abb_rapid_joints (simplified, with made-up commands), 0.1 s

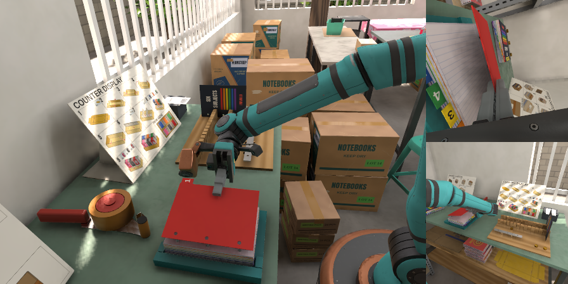R joints 27 3 120 74 90 -33, 631 -49 920, 30 92 -24, 8 23 97, 1. Base. Camera 669 472 1369, -5 -86 -51, -99 9 -5
MoveAbsJ [26.8,2.8,119.6,73.6,89.6,-33.5], v10, fine, tool0;
g_MoveTo 0.8;
Set_base [0.0,0.0,0.0];

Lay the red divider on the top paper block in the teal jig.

MoveAbsJ [26.9,2.9,120.0,73.6,89.5,-34.1], v20, fine, tool0;
g_MoveTo 0.0;
Set_base [0.0,0.1,0.0];
